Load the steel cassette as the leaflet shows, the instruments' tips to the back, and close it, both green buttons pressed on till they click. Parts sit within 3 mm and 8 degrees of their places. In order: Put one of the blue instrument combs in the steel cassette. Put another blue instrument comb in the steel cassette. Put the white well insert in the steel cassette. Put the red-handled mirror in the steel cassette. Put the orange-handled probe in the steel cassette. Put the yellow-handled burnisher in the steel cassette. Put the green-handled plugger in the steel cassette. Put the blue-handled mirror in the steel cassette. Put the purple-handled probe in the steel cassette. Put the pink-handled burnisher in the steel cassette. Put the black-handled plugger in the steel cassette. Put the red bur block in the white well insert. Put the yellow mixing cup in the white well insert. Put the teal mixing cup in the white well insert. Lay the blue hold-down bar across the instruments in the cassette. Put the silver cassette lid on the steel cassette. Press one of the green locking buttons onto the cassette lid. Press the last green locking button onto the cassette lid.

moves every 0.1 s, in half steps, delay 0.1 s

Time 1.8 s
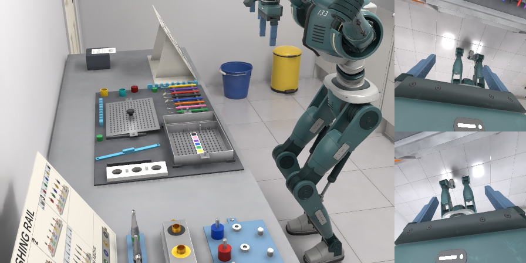C528 R557616741499600500482500598110e567574814 L559622667500600500483500599110e608578612

hold
B502501502
B507505507
B514511514
B522516521
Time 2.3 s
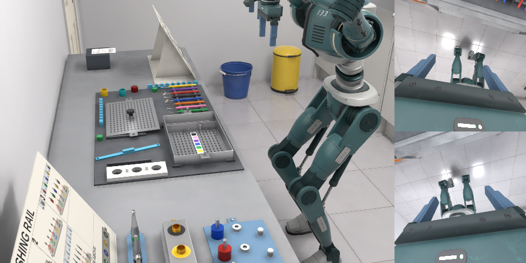C528 R555615738499600499481500598110e565574813 L558622665500600500481500598110e608578610

B529521528
B534526533
B538530538
B543533543
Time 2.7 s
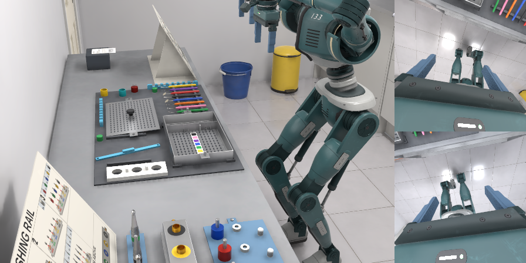C528 R543616718499600499472500596110e549574796 L553622645500600500473500596110e607578597

B546535546
B548537548
B549539550
B549539550
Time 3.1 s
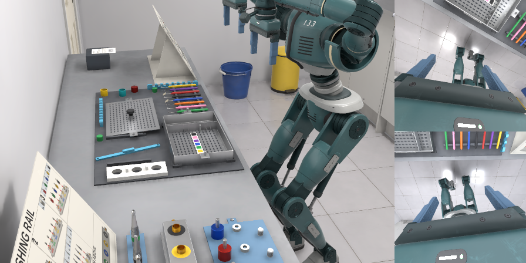C528 R529616684500600500459500591110e524574763 L548622614500600500459500591110e609578575

B549539550
B547537548
B545534545
B541531540
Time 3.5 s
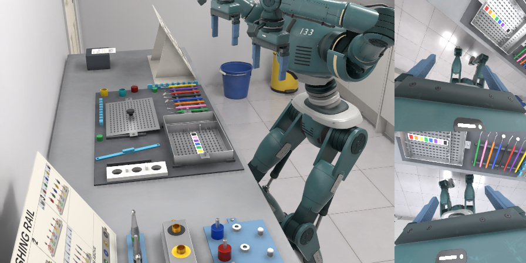C528 R519616647500600500446500584110e502574724 L549622580500600501446500584110e615578550

B536528536
B531524531
B525518525
B518513518
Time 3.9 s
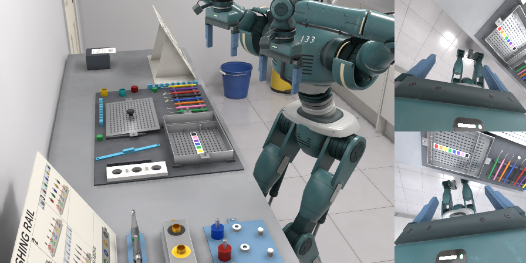C528 R516616620500600500437500578110e490574692 L553622556500600501438500578110e622578533

B511508511
B505504505
hold
hold
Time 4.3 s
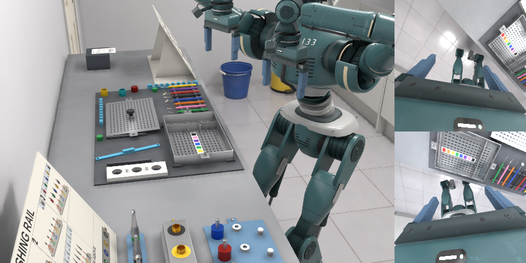C528 R515616612500600500435500576110e487574681 L554622550500600501435500576110e624578527

hold
hold
hold
E492501
E470505
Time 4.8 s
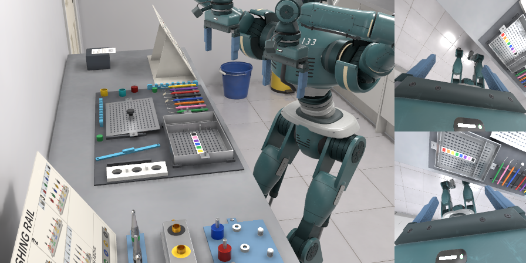C528 R515616613500600499435500576110e487574682 L554622550500600500435500576110e624578527

E437511
E404517
E379521
E367524
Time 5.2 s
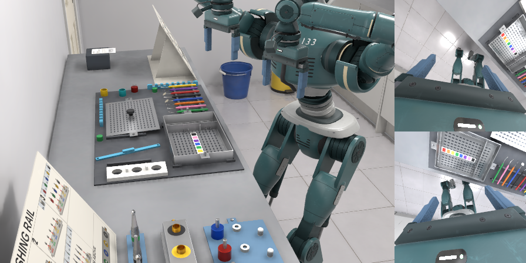C528 R515616613500600499435500576110e487574681 L554622550500600500435500576110e624578527

E370523
E387520
E418514
hold
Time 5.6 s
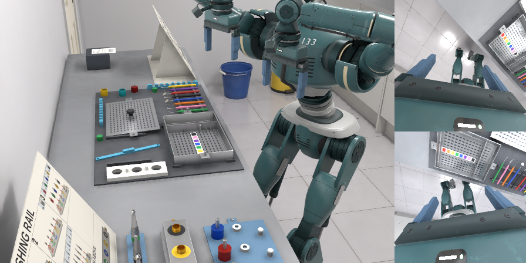C528 R515616613500600499435500576110e487574681 L554622550500600500435500576110e624578527

hold
hold
hold
hold
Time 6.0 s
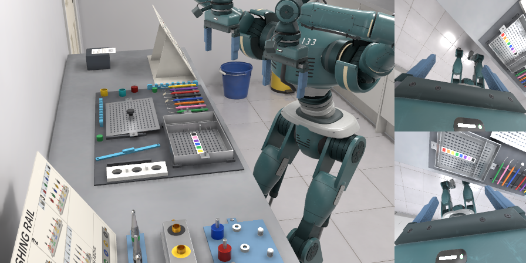C528 R515616613500600499435500576110e487574681 L554622550500600500435500576110e624578527

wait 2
R485508508500508500497
R469516515500516500491
R450526525500526500500
R437532531500534500494
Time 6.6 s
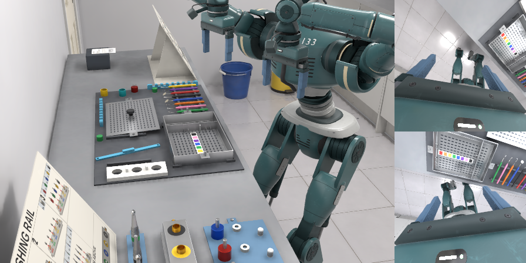C528 R511618615500600499441500581101e486575684 L554622550500600500435500576110e624578527

R431536533500536500500
R431538533500538500495e491528551
R431538533500538500500e495526549
R429536535500538502494
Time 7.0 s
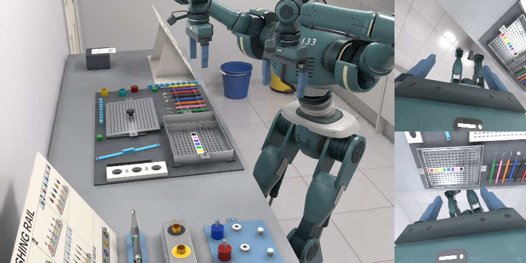C528 R496626622500600499467501594090e483582694 L554622550500600500435500576110e624578527

R429536533500538502500
R431536533498536500494
R431538533498536500500
R429538535500538502494
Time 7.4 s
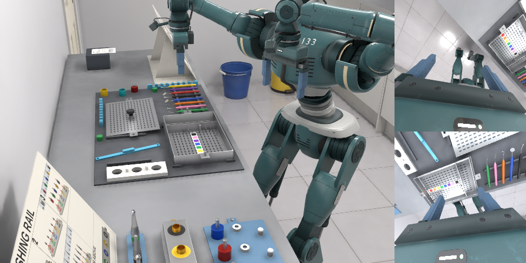C528 R480634629500600498494502600078e482590704 L554622550500600500435500576110e624578527

R429536535500538502500e503522528
R431536533500538500494e504516524
R429536533500538500500
R429538533500538502494
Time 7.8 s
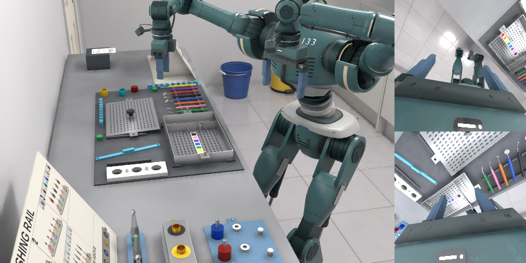C528 R465642637499600498523502597066e482595710 L554622550500600500435500576110e624578527

R429538535500538502500
R431536535500536502494
R431536533500536502500
R429538533500538500494
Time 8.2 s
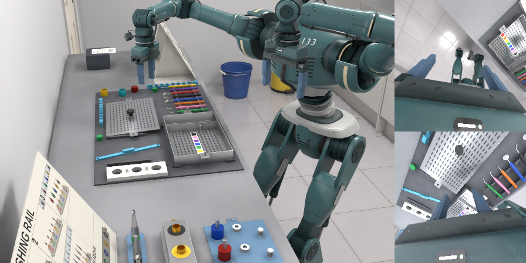C528 R449650644498600498550502587054e482600713 L554622550500600500435500576110e624578527

R429538535500538500500
R429536535498538502494
R429536533500538502500e495504488
R429536533500538502494
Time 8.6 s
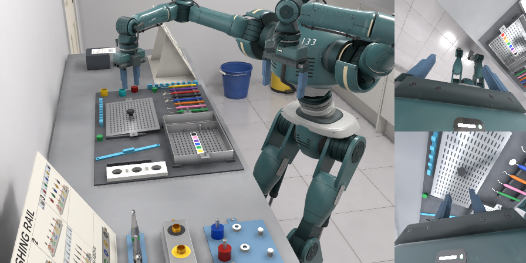C528 R434658652498600498573503569042e481603713 L554622550500600500435500576110e624578527

R429536533500538502500
R429536535500538502496
R429536533500536502500
R431538533498536502495
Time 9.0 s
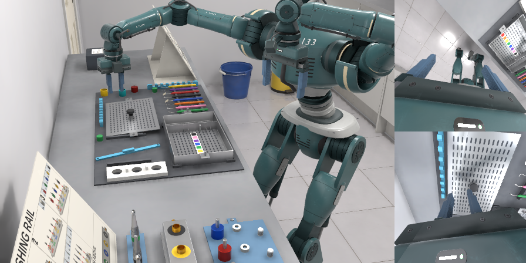C528 R418666659498600499589503545032e478605708 L554622550500600500435500576110e624578527

R433548533498536502500
R437554531500534502497
R458552518500522500500
R481542508500510500500
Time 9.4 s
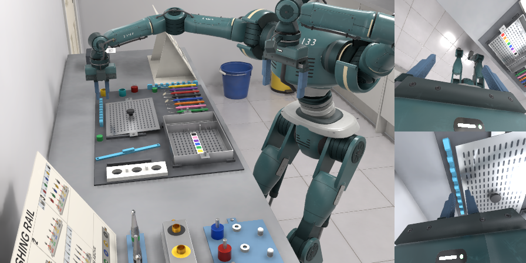C528 R404677666497600499598503521024e475611698 L554622550500600500435500576110e624578527

R494524503
hold
hold
R500500500
R500504500
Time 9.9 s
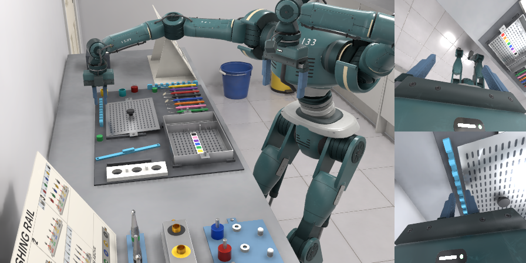C528 R403681666497600499598503519024e474615694 L554622550500600500435500576110e624578527

R498522496500500498500
R497538490500500496500
R497540492
R500532498
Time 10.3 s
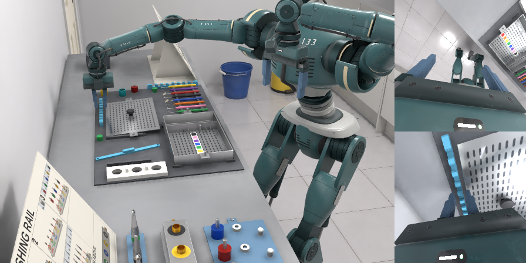C528 R402686666499600499598501519024e473618691 L554622550500600500435500576110e624578527

R500518500
hold
hold
R500500500500500500482
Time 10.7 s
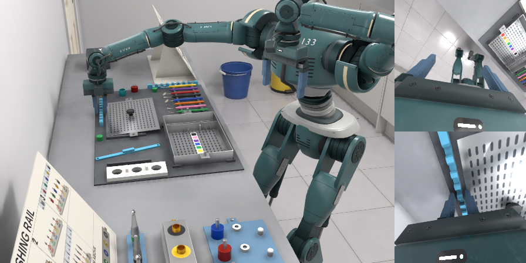C528 R402690665499600499598501519024e473620689 L554622550500600500435500576110e624578527

hold
hold
hold
R500496500
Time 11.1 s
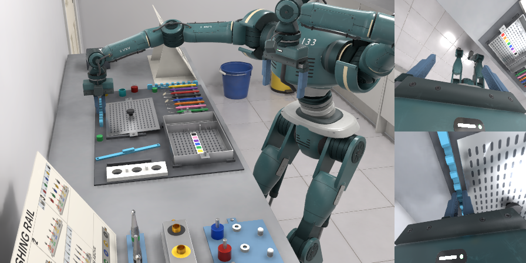C528 R402690665499600499598501519012e473620689 L554622550500600500435500576110e624578527

R500478500
R504456498
R521436486
R539428472e508442541
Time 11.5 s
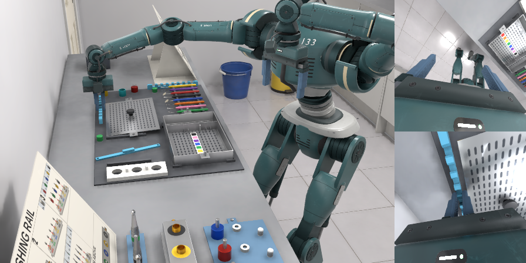C528 R403685665499600499598501519011e473617691 L554622550500600500435500576110e624578527

R560440458
R577460444500500498500
R582482439
R586492437
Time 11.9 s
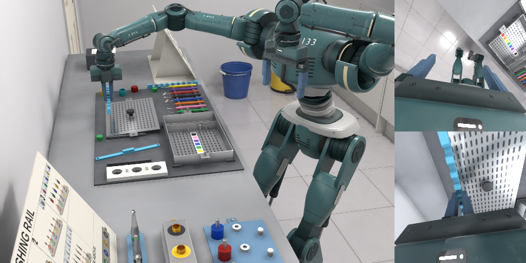C528 R415673656499600499598502519011e476607701 L554622550500600500435500576110e624578527

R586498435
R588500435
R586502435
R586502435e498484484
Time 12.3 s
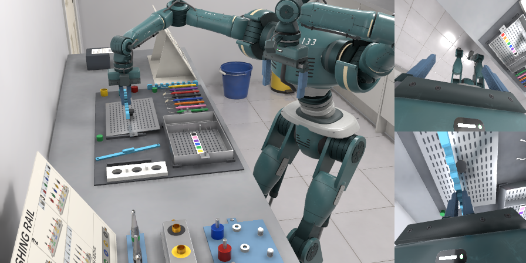C528 R433672643499600499598501519011e477605704 L554622550500600500435500576110e624578527

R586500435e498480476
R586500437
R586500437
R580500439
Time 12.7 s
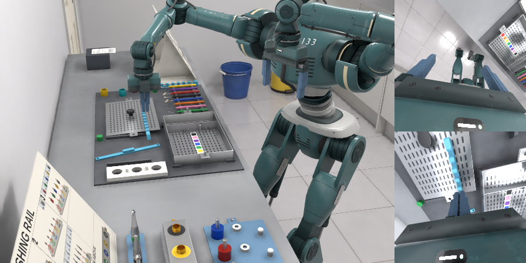C528 R452672629499600499598501519002e476601699 L554622550500600500435500576110e624578527

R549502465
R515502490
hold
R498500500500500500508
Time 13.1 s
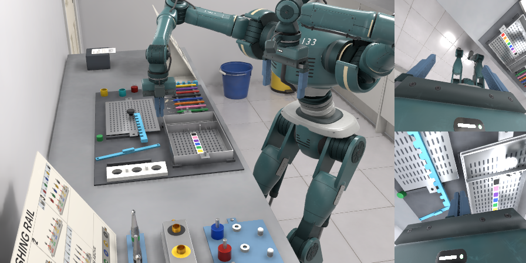C528 R463672621499600499598501519002e476600693 L554622550500600500435500576110e624578527

R492492505
R481482512500498500511
R460484526
R442492538500498500509
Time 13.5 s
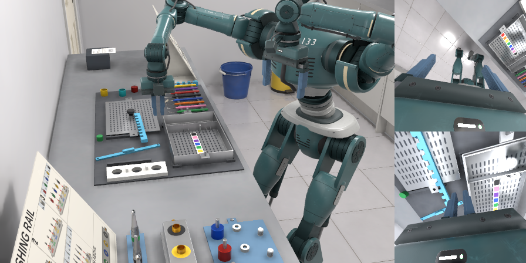C528 R462670622499600499598501519018e476600695 L554622550500600500435500576110e624578527

R430504543500496500500
R426514546500496500514
R434528541500496500500
R447542534500496500508
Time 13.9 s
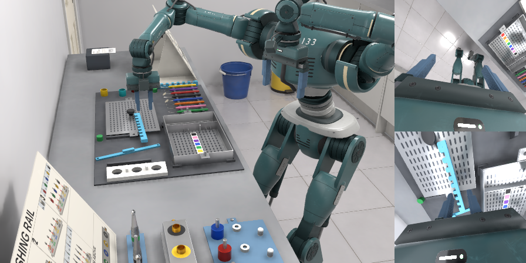C528 R447671631499600499598501521036e476603700 L554622550500600500435500576110e624578527

R466544522
R485536510e498508496
R496520500e500500496
hold
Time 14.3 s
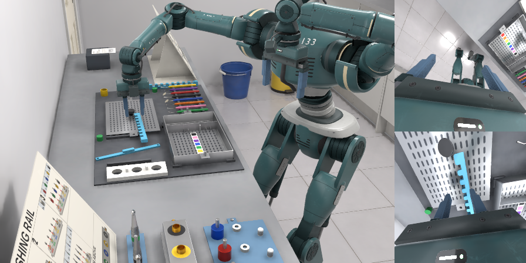C528 R439679636500600499597501523044e476606700 L554622550500600500435500576110e624578527

hold
hold
R502516500
R502532500
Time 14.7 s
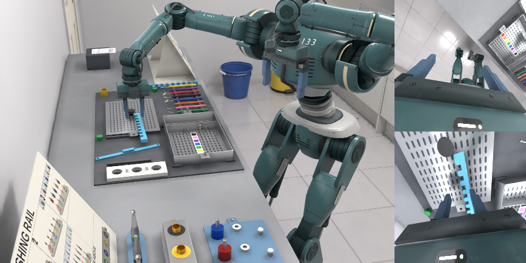C528 R439680635499600499597501523044e476606700 L554622550500600500435500576110e624578527

R502532500
R500520498498500500500
R502508500
R504504502
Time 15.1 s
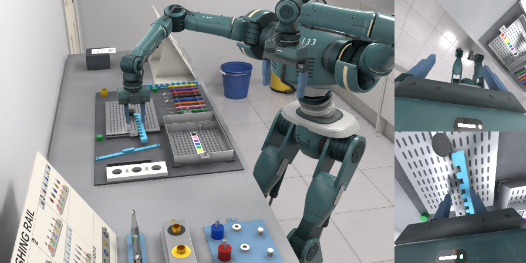C528 R439686635500600499597501523044e475609699 L554622550500600500435500576110e624578527

R506504501
R506504501
R506504501
R506504501
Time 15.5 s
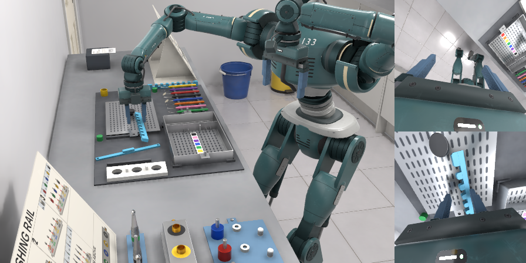C528 R441686636500600498597501523044e475609700 L554622550500600500435500576110e624578527

R506504501500500500500
R504504502
R504504502
R504504502
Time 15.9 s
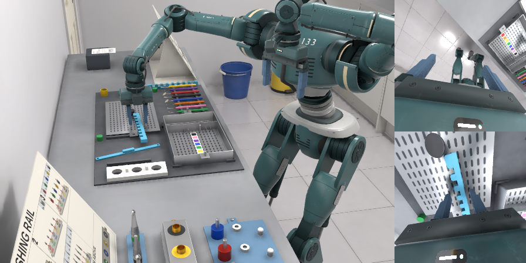C528 R442687636500600498597501523044e475609700 L554622550500600500435500576110e624578527

R504504502
R504502502
R508496501
R514484501
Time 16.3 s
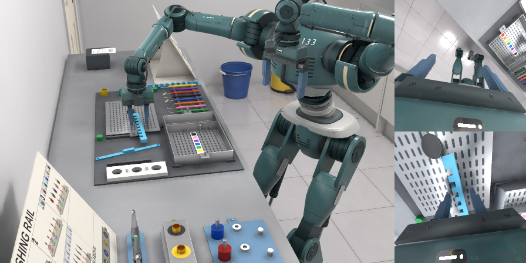C528 R443688636500600498597501523044e476609701 L554622550500600500435500576110e624578527

R519466490
R520454476
R519460468
R517478472
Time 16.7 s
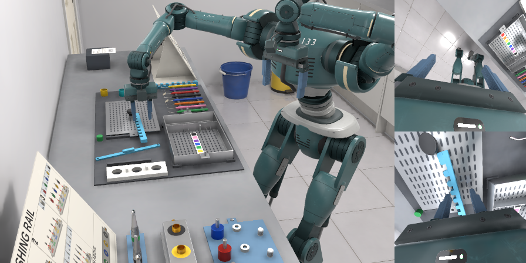C528 R446681634499600498597501523044e476607702 L554622550500600500435500576110e624578527

R512490483
hold
hold
hold
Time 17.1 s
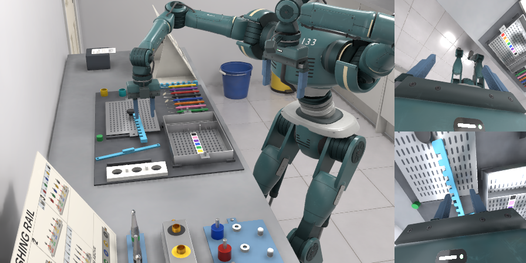C528 R449678630499600498597501523044e476605699 L554622550500600500435500576110e624578527

R485506512
R470514525e501502506
R462518536
R458518539500498500500
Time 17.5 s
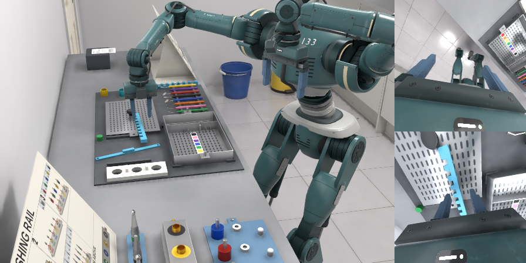C528 R445680633500600498597501523044e476606700 L554622550500600500435500576110e624578527

R460524538
R467526530
R482522518
R495516507
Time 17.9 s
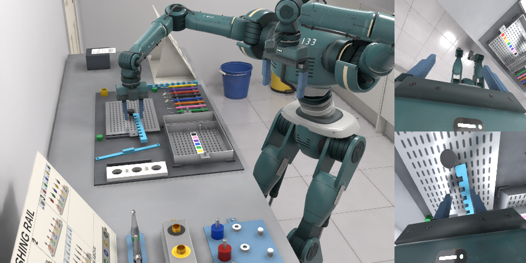C528 R437685641500600498597500524044e476608702 L554622550500600500435500576110e624578527

hold
R500504500
R502504500
R504504500
R504504502
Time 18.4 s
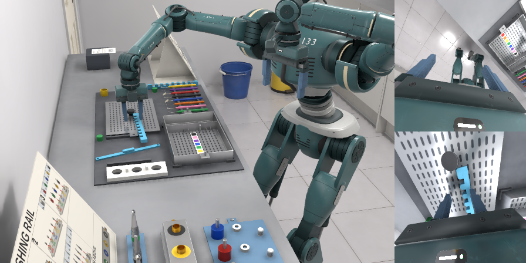C528 R437686641500600498597501524044e476609702 L554622550500600500435500576110e624578527

R506504501
R506504501
R506506501
R506506501
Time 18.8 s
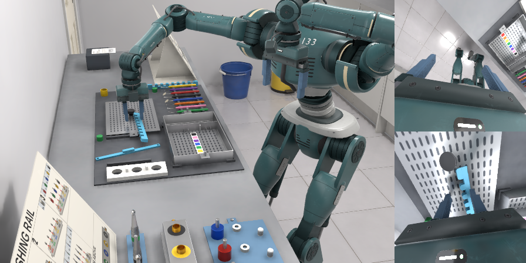C528 R438686641500600498597501524044e476609703 L554622550500600500435500576110e624578527

R506508501
hold
R502508500
R504504500
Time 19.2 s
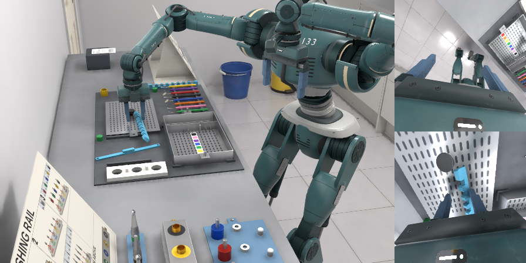C528 R439687641500600498597500524044e476609704 L554622550500600500435500576110e624578527

R504502500
R504502502
R504502502
R508498503
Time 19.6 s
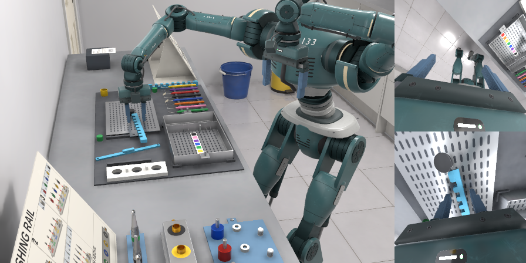C528 R440687642500600498597501524044e476610704 L554622550500600500435500576110e624578527

R512490501
R512472497
R512458485
R518462460
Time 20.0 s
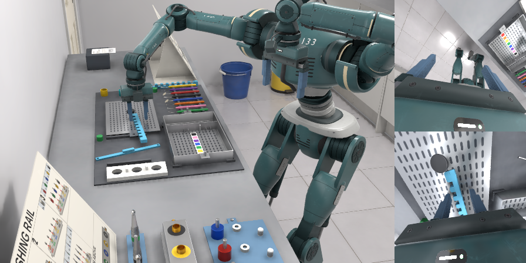C528 R442685642500600498597501524044e477609706 L554622550500600500435500576110e624578527

R524476441e492478459
R521486446
R514490462
R508496483
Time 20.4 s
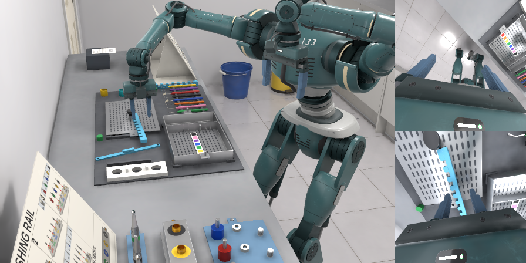C528 R446679631500600499597501524044e476605699 L554622550500600500435500576110e624578527

hold
hold
hold
R488506517500498500495
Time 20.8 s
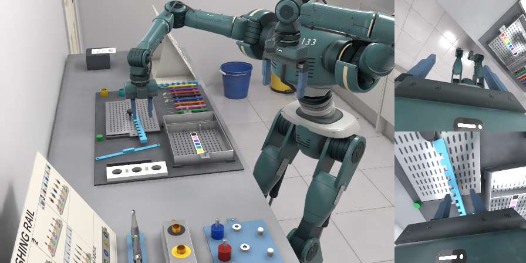C528 R447678629500600498597501524044e476605698 L554622550500600500435500576110e624578527

R476512537500496498489
R467522550498496498500
R469528547498496500500
R481532528
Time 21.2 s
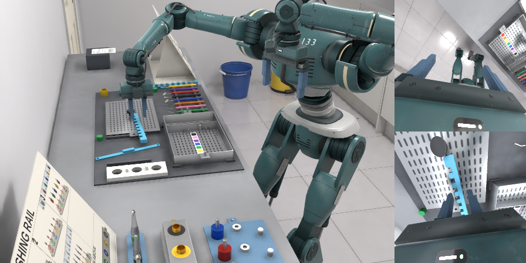C528 R442681637501600497596500527033e476607702 L554622550500600500435500576110e624578527

R493534509
R498526500
R500516500
R500508500
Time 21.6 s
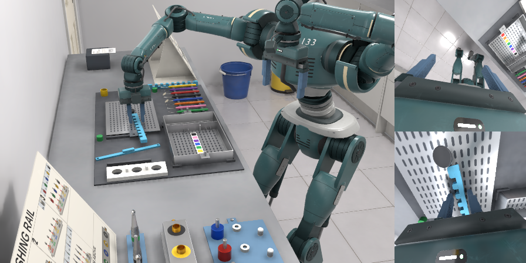C528 R440688640500600498596500527033e476610703 L554622550500600500435500576110e624578527

hold
hold
R500500500500500500480
hold
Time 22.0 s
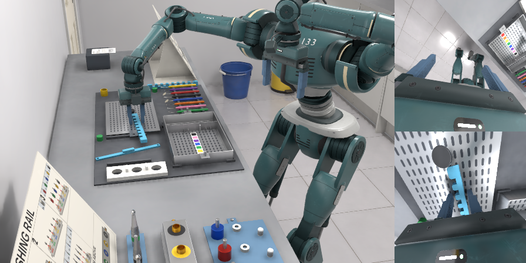C528 R440688640500600498596500527033e476610703 L554622550500600500435500576110e624578527

hold
hold
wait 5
R504498498
R506494495
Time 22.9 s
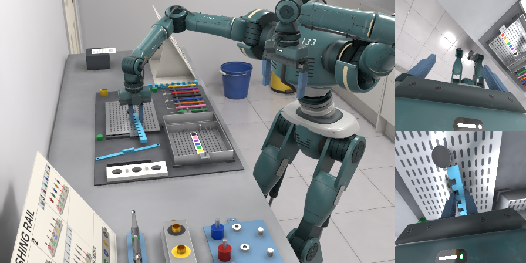C528 R440688640500600498596500527021e476610703 L554622550500600500435500576110e624578527

R506476495
R504454498
R504430496496496500500
R507418489494488503500e510470515
